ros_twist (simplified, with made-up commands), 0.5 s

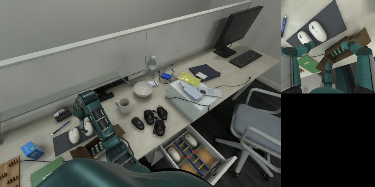R 136 482 893, -12 -3 -99, 19 -98 0, 84, tips 0 -50 152, 43 25 153, -44 25 153. Base. Head 41 49. Camera 88 52 1515, 49 43 -76, 66 -75 0

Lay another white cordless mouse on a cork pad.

twist: {linear: {x: -0.054, y: 0.093, z: -0.100}, angular: {x: 0.02, y: -0.20, z: 0.03}}
gripper: {position: 0.084}
thumb: {thumb_x: 0.000, thumb_y: 0.000, thumb_z: 0.000}
index: {index_x: 0.000, index_y: 0.000, index_z: 0.000}
middle: {middle_x: 0.000, middle_y: 0.000, middle_z: 0.000}
cmd_vel: {linear: {x: 0.000, y: 0.000}, angular: {z: 0.000}}
head: {pan: 0.00, tilt: 0.00}
